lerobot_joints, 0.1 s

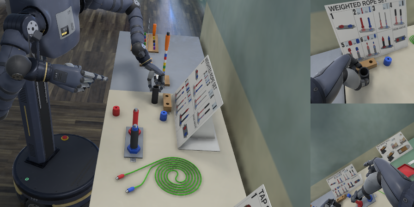R joints 10 49 40 113 -84 81 -131, 456 -378 452, 25 89 -39, 97 -25 5, 71, tips 15 -12 123, 15 105 124, 6 43 74, -10 41 66, -22 39 60. L joints 56 58 -91 115 12 -48 117, 511 180 81, 16 -45 -88, -94 -34 0, 16, tips 15 -24 125, 15 -67 125, 6 -44 72, -10 -40 64, -21 -40 58. Torso joints 722. Base. Camera 930 -1209 1024, -23 78 -58, 93 34 9
{"right_j1.pos": 10.3, "right_j2.pos": 49.3, "right_j3.pos": 40.1, "right_j4.pos": 112.7, "right_j5.pos": -84.5, "right_j6.pos": 80.7, "right_j7.pos": -130.8, "right_grip.pos": 74, "right_thumb_x.pos": 14.7, "right_thumb_y.pos": -11.8, "right_thumb_z.pos": 123.1, "right_index_x.pos": 14.8, "right_index_y.pos": 105.2, "right_index_z.pos": 123.8, "right_middle_x.pos": 6.2, "right_middle_y.pos": 43.4, "right_middle_z.pos": 74.5, "right_ring_x.pos": -9.6, "right_ring_y.pos": 40.6, "right_ring_z.pos": 66.3, "right_little_x.pos": -21.5, "right_little_y.pos": 39.0, "right_little_z.pos": 60.0, "left_j1.pos": 55.6, "left_j2.pos": 58.1, "left_j3.pos": -91.3, "left_j4.pos": 115.2, "left_j5.pos": 12.5, "left_j6.pos": -48.4, "left_j7.pos": 117.1, "left_grip.pos": 17, "left_thumb_x.pos": 15.0, "left_thumb_y.pos": -24.3, "left_thumb_z.pos": 124.6, "left_index_x.pos": 15.2, "left_index_y.pos": -66.9, "left_index_z.pos": 125.5, "left_middle_x.pos": 6.3, "left_middle_y.pos": -43.6, "left_middle_z.pos": 71.8, "left_ring_x.pos": -9.7, "left_ring_y.pos": -40.0, "left_ring_z.pos": 63.8, "left_little_x.pos": -21.2, "left_little_y.pos": -39.6, "left_little_z.pos": 57.8, "t1.pos": 722.4, "forward.pos": 0.0, "left.pos": 0.0, "turn_left.pos": 0.0}

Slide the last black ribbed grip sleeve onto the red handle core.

{"right_j1.pos": 10.3, "right_j2.pos": 49.3, "right_j3.pos": 40.1, "right_j4.pos": 112.7, "right_j5.pos": -84.5, "right_j6.pos": 80.7, "right_j7.pos": -130.8, "right_grip.pos": 74, "right_thumb_x.pos": 14.8, "right_thumb_y.pos": -11.8, "right_thumb_z.pos": 123.2, "right_index_x.pos": 14.9, "right_index_y.pos": 104.9, "right_index_z.pos": 123.7, "right_middle_x.pos": 6.3, "right_middle_y.pos": 43.4, "right_middle_z.pos": 74.4, "right_ring_x.pos": -9.6, "right_ring_y.pos": 40.7, "right_ring_z.pos": 66.2, "right_little_x.pos": -21.2, "right_little_y.pos": 38.6, "right_little_z.pos": 60.4, "left_j1.pos": 55.6, "left_j2.pos": 58.1, "left_j3.pos": -91.3, "left_j4.pos": 115.2, "left_j5.pos": 12.5, "left_j6.pos": -48.4, "left_j7.pos": 117.1, "left_grip.pos": 1, "left_thumb_x.pos": 16.0, "left_thumb_y.pos": -39.3, "left_thumb_z.pos": 120.6, "left_index_x.pos": 17.1, "left_index_y.pos": -52.9, "left_index_z.pos": 121.5, "left_middle_x.pos": 6.3, "left_middle_y.pos": -43.6, "left_middle_z.pos": 68.8, "left_ring_x.pos": -9.8, "left_ring_y.pos": -40.0, "left_ring_z.pos": 60.8, "left_little_x.pos": -20.1, "left_little_y.pos": -39.6, "left_little_z.pos": 55.9, "t1.pos": 722.5, "forward.pos": -0.1, "left.pos": 0.0, "turn_left.pos": 0.0}
